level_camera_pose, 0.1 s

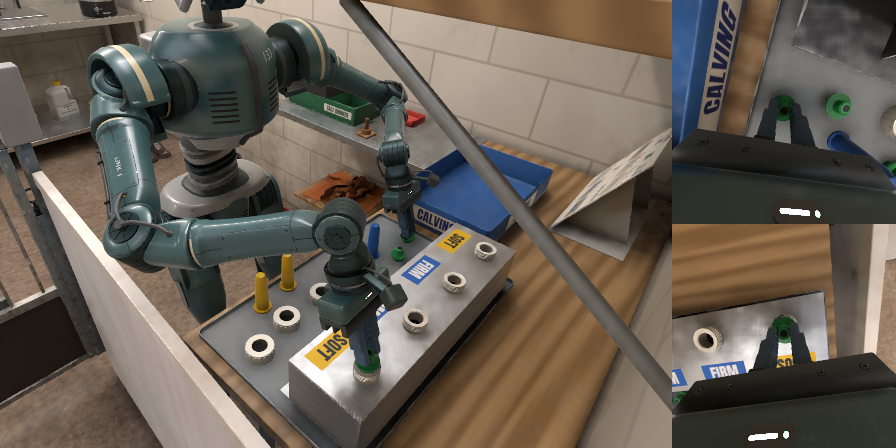R 72 524 409, 24 95 -19, -63 0 -78, 18. L 219 651 893, 27 94 -20, -60 0 -80, 18. Base. Camera 690, 3 58 81, 100 -5 0
R518631352524595481437500422018 L555663473527594480440500420018 B500500500

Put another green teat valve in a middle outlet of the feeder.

R518634352524595481437500422013 L555663473527594480440500420013
